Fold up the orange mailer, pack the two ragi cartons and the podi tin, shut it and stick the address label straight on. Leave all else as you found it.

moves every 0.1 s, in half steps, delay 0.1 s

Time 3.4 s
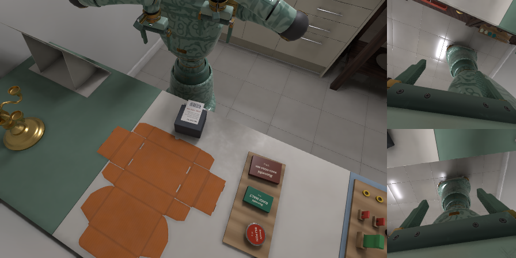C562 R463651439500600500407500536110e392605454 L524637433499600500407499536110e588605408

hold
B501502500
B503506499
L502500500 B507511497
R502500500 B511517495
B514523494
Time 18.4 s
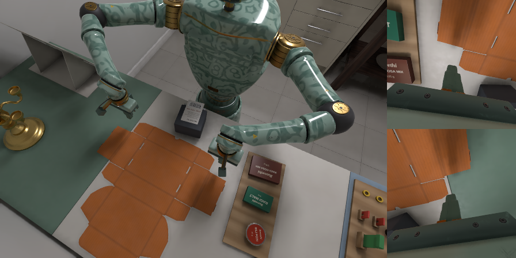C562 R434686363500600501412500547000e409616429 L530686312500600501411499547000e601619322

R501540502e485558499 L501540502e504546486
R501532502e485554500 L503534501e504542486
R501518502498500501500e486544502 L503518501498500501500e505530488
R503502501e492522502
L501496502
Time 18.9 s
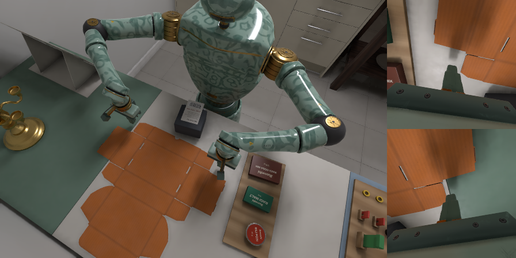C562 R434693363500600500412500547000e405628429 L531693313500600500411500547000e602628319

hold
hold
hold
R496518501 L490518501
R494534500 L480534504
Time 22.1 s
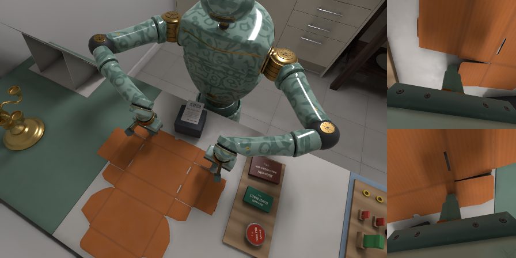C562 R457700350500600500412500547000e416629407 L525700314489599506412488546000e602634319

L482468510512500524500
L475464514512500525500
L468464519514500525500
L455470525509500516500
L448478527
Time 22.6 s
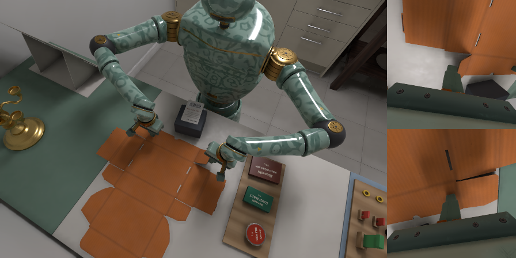C562 R458700350499600500412499547000e416629407 L519691318470594515416467543000e606635320

L442486529496500495500
L445498530494500487500
L447512530493500483500
L450524527490500482500
L459534522491500484500
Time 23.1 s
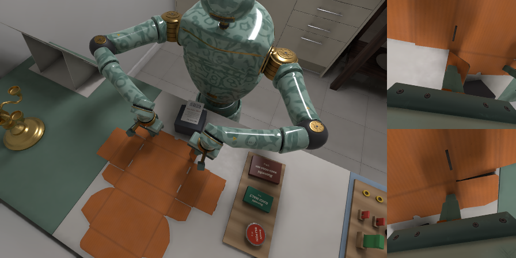C562 R458700350500600500412500547000e416629407 L504692325481598510413478545000e587631317

R498500501 L469540516491502486500
R480470511 L484536509493500485500
R455438523 L493528504491500484500
R429438540 L499514503492500488500
R413462549
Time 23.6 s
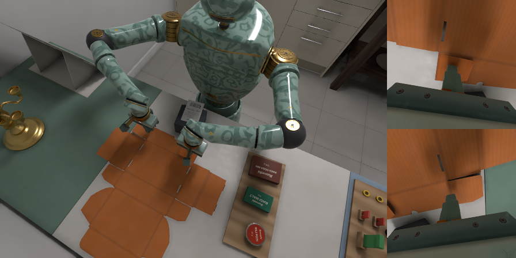C562 R447690356500600499412500547000e411625416 L499699328494600502411494546000e574631319

R412500547499500496500
R422526540498500492500
R454550525498500492500
R486556509498500492500
R507538496494500489500
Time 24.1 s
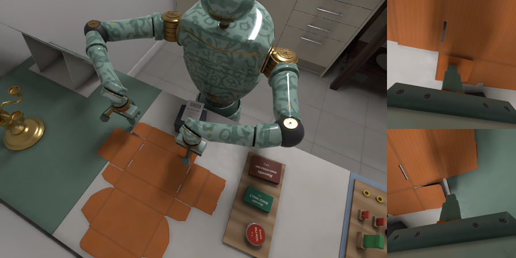C562 R434698362506600498412506547000e405632430 L499699328494600503411494546000e573630319

R514510491491500484500
R518482490488500481500
R520468489486500477500
R527462487488500475500
R534464483488500475500
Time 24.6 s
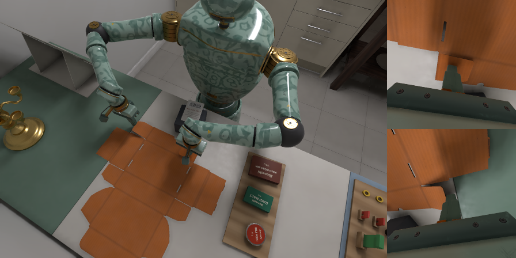C562 R438694360523597488415526545000e403634436 L500699328494600502411494546000e573630319

R547470476493500483500
R554478472
R557486469502500506500
R557498469506500513500
R554512472509500516500
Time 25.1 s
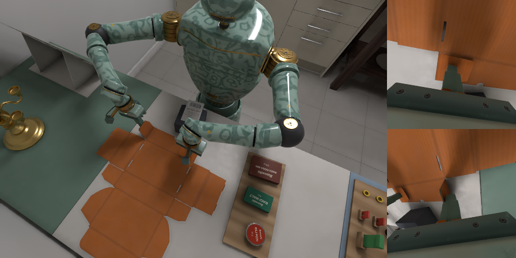C562 R451689353526596487415529544000e406632426 L499699328494600502411494546000e573630319

R550524473509500516500
R541534478507500517500
R531540484507500515500 L501502502
R518536490507500517500 L506466498
R507528496507500517500 L510426493
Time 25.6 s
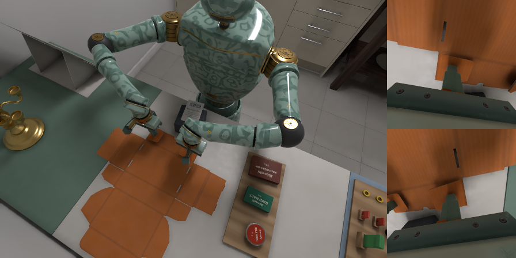C562 R461698348511599495412513546000e414631410 L500697327494600503411494546000e574629319

R503514501506500511500 L512408473496500501500
L511420450490500503500
L504452421489500504500
R501502502 L502478401486500502500
R496468506 L502498390484500503500
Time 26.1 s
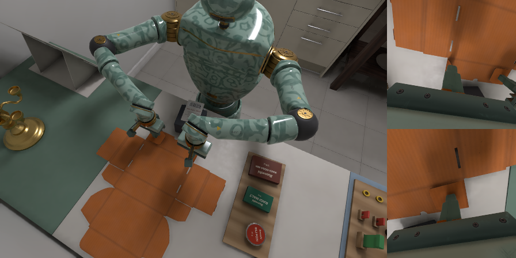C562 R461698348506600497412507546000e416630407 L502680312492600495412495547000e578621319

R487426506500500500500 L502504390482500504500
R471408495495500504500 L505510393482500504500
R453418479492500507500 L505514393482500504500
R433450461492500509500 L507520393487498504500
R416480447491500511500 L506520395489498504500
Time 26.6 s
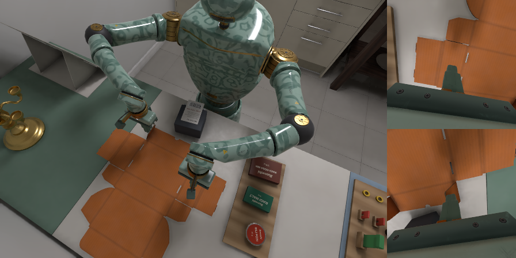C562 R451680344502600492411506546000e415621412 L504683284490598482411499547000e577627318

R408498442489500512500 L506522395
R408506443487500513500 L506528401
R409512445487502513500 L506552427
R407516446487502513500 L504574455
R407520446489500510500 L501564479
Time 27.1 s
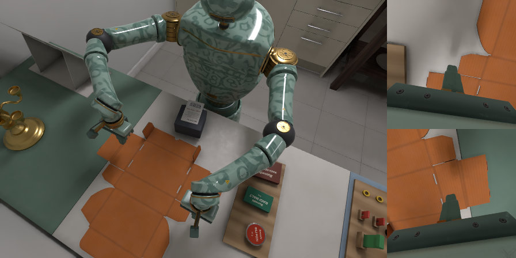C562 R427682329492598483412501547000e415626409 L506694262489597480411500546000e567637320

R407520446492500507500 L498540494
R408522448496500506500 L498522501
R414526450497500503500 L501516502
R436552464 L500508500
R459574477
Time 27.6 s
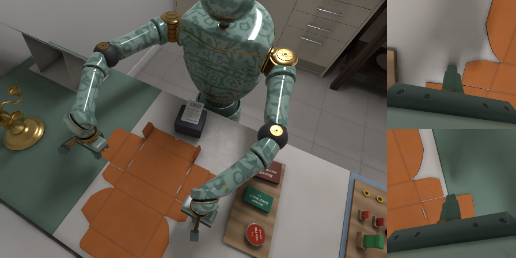C562 R405690317490597480411500546000e422635400 L506700261489597479411500546000e566641320

R482566489e512532486 L500508500
R494542496e503516497
R499524498e500508500
R500516500e500508500
R502510499
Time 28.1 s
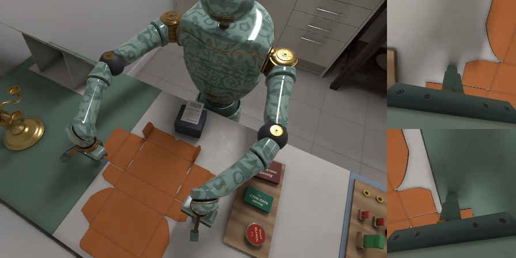C562 R403700315489597479411500547000e423640398 L506700261489597479411500546000e566641320

hold
hold
R515506487500498500500 L494504506
R527502474500496500500 L487502511500498500500
R535502472 L480502515
R527504481 L478504516
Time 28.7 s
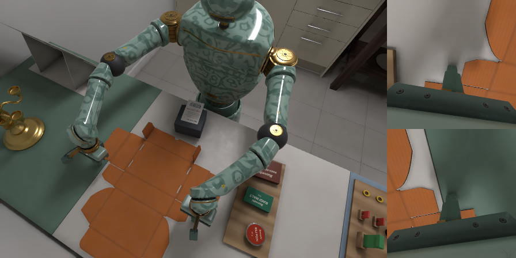C562 R406700312489597479411500545000e426640395 L505700262490597478411501545000e566641320

R520504489 L477504514
R516504491 L479504513
R513504494
R509502495 L491504505
R506496498 L493498504
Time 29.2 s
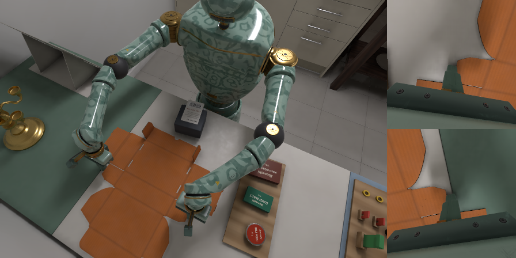C562 R409700311488597479411499545000e428640393 L501700264490597478411501545000e563641321

R507488496 L493488504
R509472495 L491472505e494480500
R515458495 L486458509
R524452490 L477452514
R526458490 L466454519
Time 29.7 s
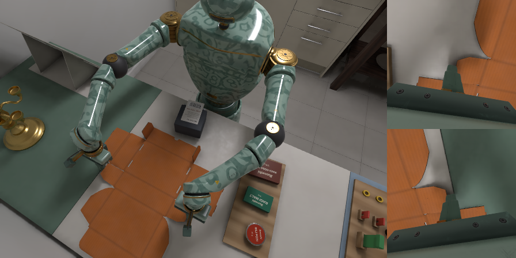C562 R410693310488597479411499545000e428636393 L500694265490597478411501545000e562636321

R502484499498498494500 L437474533
R477518514495498491500 L410502548
R475550512494498489500 L398540556
R496566499494496487500 L398572556
R491486499501502504500 L513494483497498499510 B500500501
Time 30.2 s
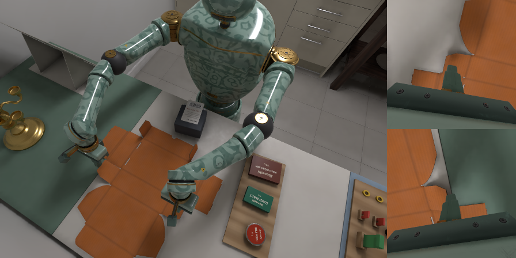C562 R408696311493597476410504544000e426640395 L488690271491597478411502545000e552636325

R494446506503504510500 L519476488497498499505
hold
L497502503
hold
R501498502 L496502508
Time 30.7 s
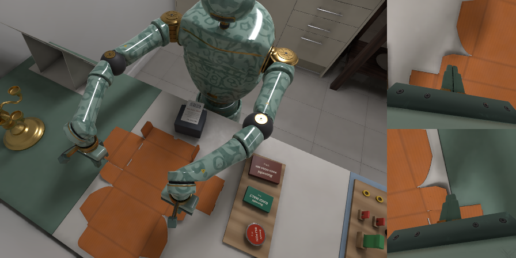C562 R407692311490597478411501545000e426637395 L490688268492597477410503544000e553634325

R498498507499500496500 L479506526501502504500
R495512510498500494500 L456522539504504505500
R496538508498498492500 L436542544
R503550501495496491500 L436552537
R510530497494496487500 L459546522
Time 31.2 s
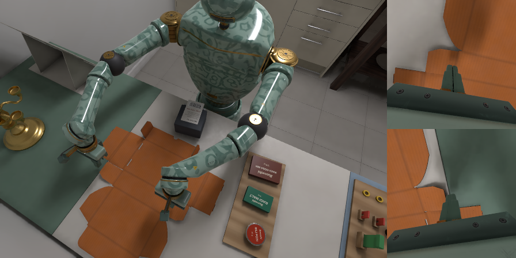C562 R407696312495597476410506544000e425641396 L480694276489597479411500546000e544639330

R515502493491496484500 L486532509
R518476492489496480500 L499516503
R522466491488494476500
R527462485488492475500
R536466480489492478500 L501506502500500500500
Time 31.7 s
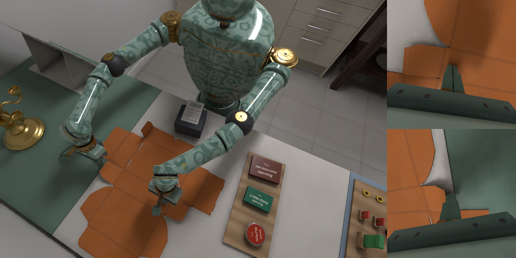C562 R410694310512594468411525539000e423641398 L477700278489597478411500545000e541641332

R549472476492496488500
R556480472e514484485
R558488471504502507500e526480475
R558500471509504514500
R558514471509504516500
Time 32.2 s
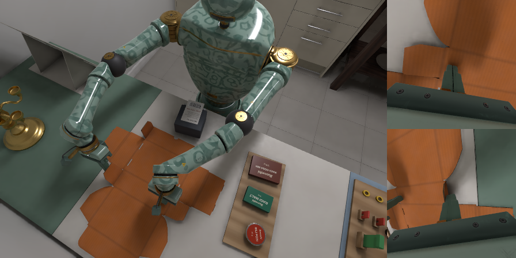C562 R423688304516593466412529537000e428638393 L477700278489597478411500545000e541641332

R548524474507504517500
R539536479507504515500
R529540486507504515500 L508496498
R517536493509504516500 L525462488
R506526498509504516500 L550434473
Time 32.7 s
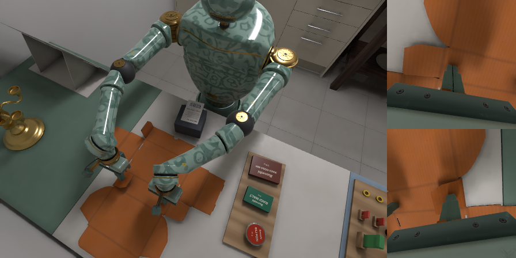C562 R434696298502596472410514542000e439640385 L478699277489597478411500545000e544640330

R503510501506502511500 L578438462e580462455
R503508501 L592470454e588478459
R502508499500500500500 L590506454503500503500e588500466
L572532462504502507500
L541552478505502509500
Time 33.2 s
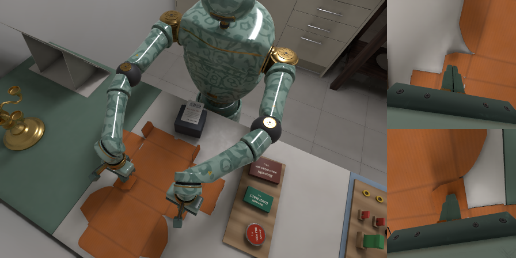C562 R434698298495597475410507544000e441640384 L498691267487597479411498546000e565637320

L509554495505504509500
L488532508508504512500
L484504509509504516500
L480480511511506522500
L475468512512508524500
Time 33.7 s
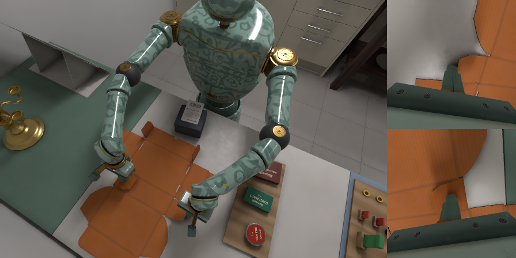C562 R434698298495597475410507544000e441640384 L500698266476596485413486548000e570642319

R502508499 L468462517512508525500
L461464521512506524500
L450474528509504514500
L446478528503502503500
L442488529496498493500
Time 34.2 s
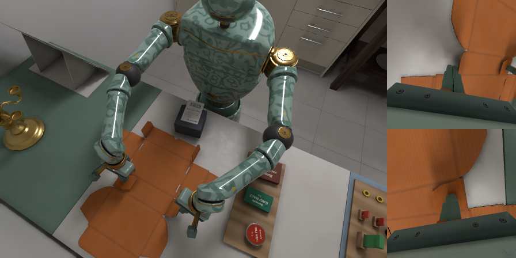C562 R434698298495597475410507544000e441640384 L491690271459591495420467550000e567641320

L441500532493496485500
L444516528493496483500
L449526525491496484500
L462536520491496486500
R501500502 L473540515491496486500
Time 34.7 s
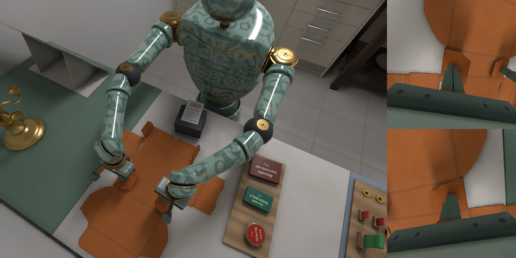C562 R434698298495597475410507544000e441640384 L476693278471595488415480549000e551640326

R499476504 L483536507491496484500
R496450508502500499500 L490526503491496484500
R495432510506500500500 L499512503494496489500
R493434511510500499517
R492438513513502500500
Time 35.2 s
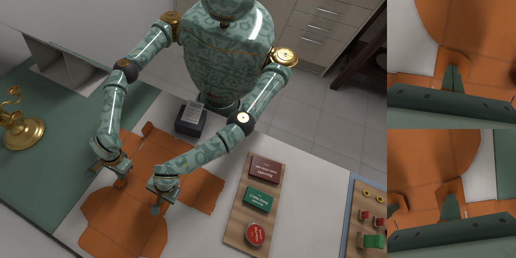C562 R433688300496597478410506544000e442634384 L473698279483597481412493547000e541641332

R489446525515502500540 L503500501
R484464541515502500533 L506470500
R480484548515500500500 L510436499499500498509e513460489
R486492536509500501500 L512414498497500497500e508448493
L517422493496498493540e499456503
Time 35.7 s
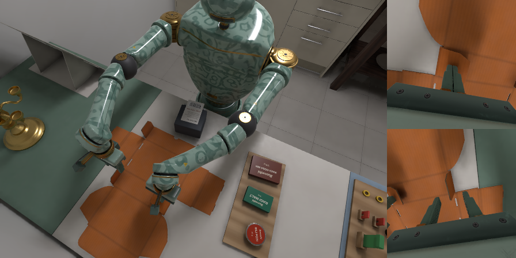C562 R429678308496599490411501545050e438630386 L474690279484597481412494547008e544635330

L530444476498498492540
L536466468498498492513
L526484477
hold
hold
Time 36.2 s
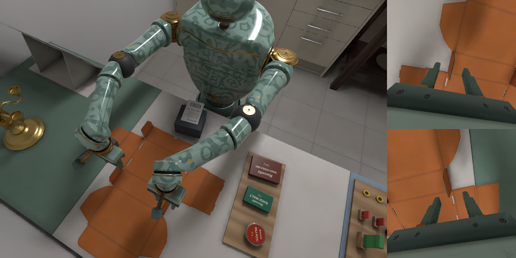C562 R429678309495599491411500545050e438630386 L481679274489597479411500545050e544631331

hold
hold
hold
R503512501e500500500 L501524502500500500495
R503526501 L499548504500500500480
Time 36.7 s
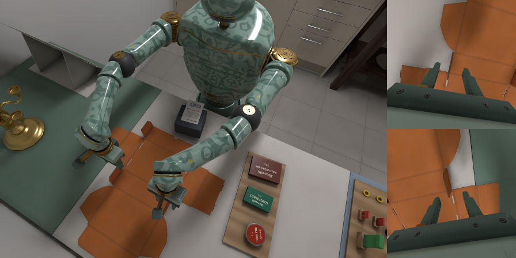C562 R430679309495599491411500545050e438630386 L481681274489597479411500545047e544631331

R503534501 L501556502
R501532504 L501544502500502500470
R501530504 L501526502
R503528503 L501512502
R502520499 L501512502500500500500
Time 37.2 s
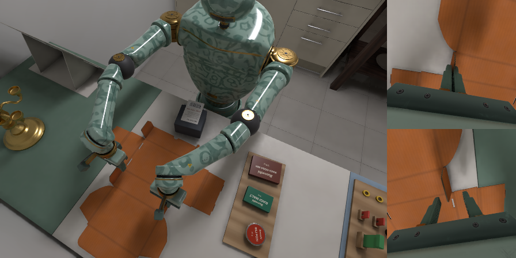C562 R430687309495599491411500546050e437634387 L481690274489597478411500546002e544636330

L501510502498500501500
L504508505487500506500
L505506509476500512500
R502500499 L508504512471500515500
L511506513471500515500e572484471
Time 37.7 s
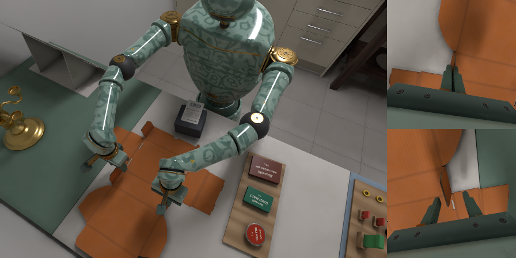C562 R430688309495599491411500545050e437634387 L481689275484593467411500545002e557634323

L511506515471500515500
R500498500 L511508515471502515500
L510508518469502516500
R500498500500502500480 L510510518471500514500
L509512516476500512500
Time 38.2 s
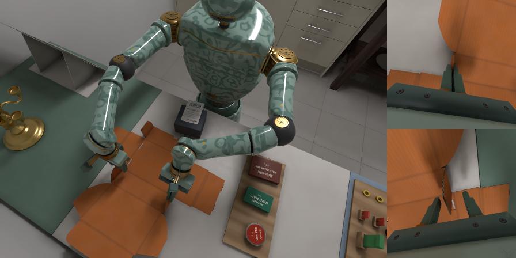C562 R430688309495599491411500546050e436634387 L483686278470575442411500545002e570631319

L508514512485502507500
R500500500500500500470 L504514507494502502500
L504514505500500500500
hold
hold
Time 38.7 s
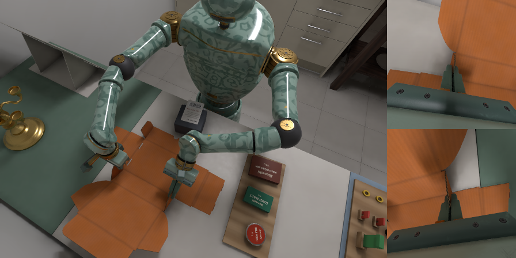C562 R430688309495599490411500546002e436634387 L483686280466566434411500546002e573632319

hold
hold
L503516503501500497538
hold
L500504500
hold
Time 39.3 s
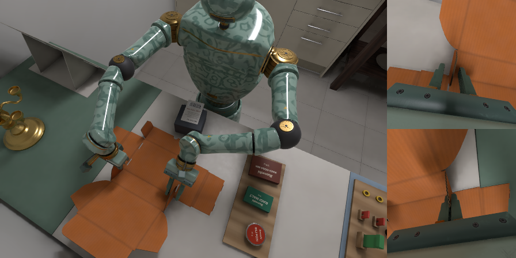C562 R430688309496600492411500546002e437634387 L484689280466567434411500546040e572633319

L501496502502500499500
R503500501489500506500 L503502503511500494500
R504500507476500512500 L504508507523500486503
R506500513469498516500e429486561 L506510511531500484500
R507502515469498516500e441488559 L504510513531500484500
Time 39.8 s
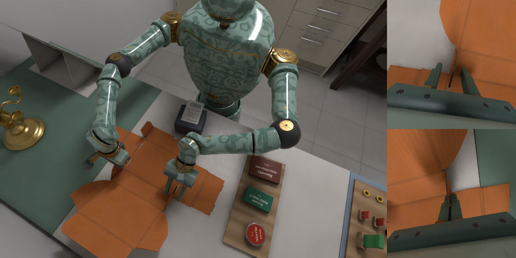C562 R430688310490598481412500547002e427633394 L484689281471576442411500546043e571632319

R509504514469500516500 L508510512532500483500
R509504514469500516500 L506510513532500483504
R507504515469498514500 L506510513532500483500
R506506513471498514500 L506508513532500481500
R507506510476500512500 L506508513532500481500
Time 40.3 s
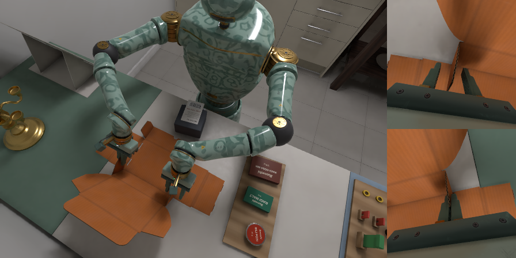C562 R432689313477586455411501546002e417633406 L486692284483593467411500546047e563632321

R506504506482500510500 L506506513531500484503
L506506513531500484500
R501502502 L506506513531500484500
L504504511522500489500
R500502500498500501500
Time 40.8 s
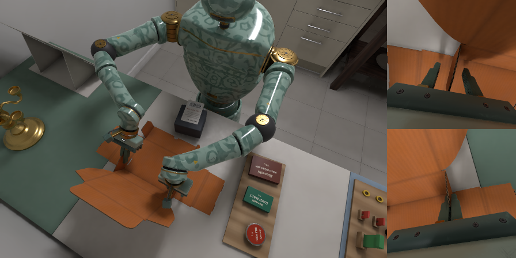C562 R433689315473580446411500546002e415634408 L487694287497600495411500546050e551635326

hold
L502498499500500500475
hold
L500500500
hold
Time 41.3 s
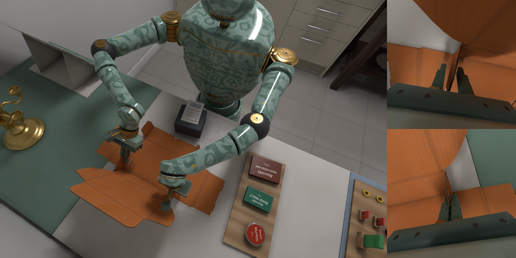C562 R433690315472579446411500546002e415634408 L488694288498600497411500546025e551635326

hold
hold
L500500500494500502495
L501500502490500503475
L501500502493500504500
L501500502
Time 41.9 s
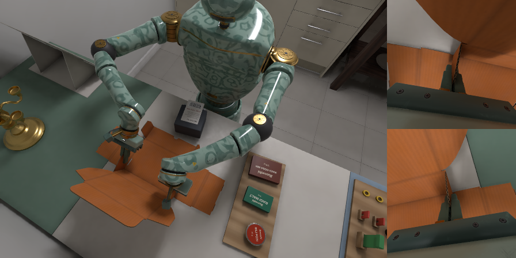C562 R433690315472579445411500546002e415634408 L488695288496600493411500546002e554635325

hold
R500500500502500499528
hold
hold
hold
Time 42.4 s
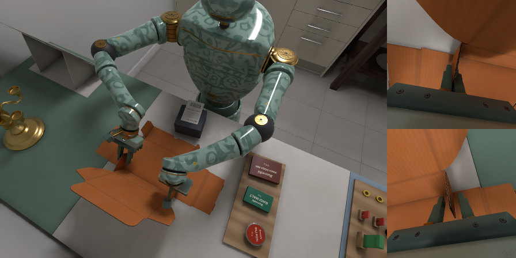C562 R433690314472579446411500546030e415634408 L487695288496600493411500546002e554635325

R502494506500500500507
R509472520491500505500
R519448540480502511506
R528448556475502512500e477480541
R535464564475500512507e481488538
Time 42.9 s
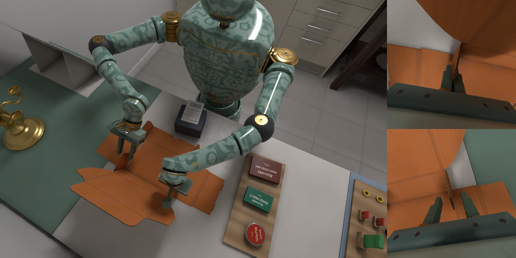C562 R437681323467569436411500546050e412631414 L487694288496600493411500546002e554635325

R537482568476500512500
R538494572478500511500
R540514578486500509500
R543534581495500504480
R545544582e499530503
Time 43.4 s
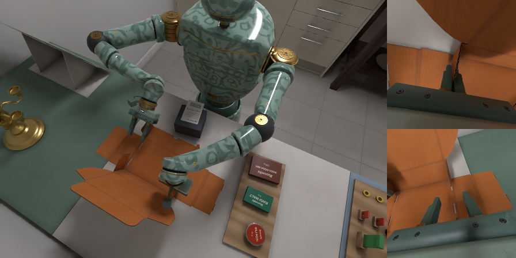C562 R446683341463558427411500546039e408636420 L487695288496600493411500546002e554635325

R541544577500502500500e501530496
R527528550
hold
hold
R500500500500500500470
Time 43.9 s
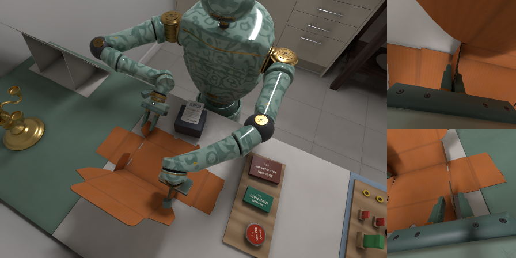C562 R452689352462557427411500547030e408640420 L487695288496600493411500546002e554635324

hold
R501500502
hold
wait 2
R500500500502500499500
R497498497511500494500
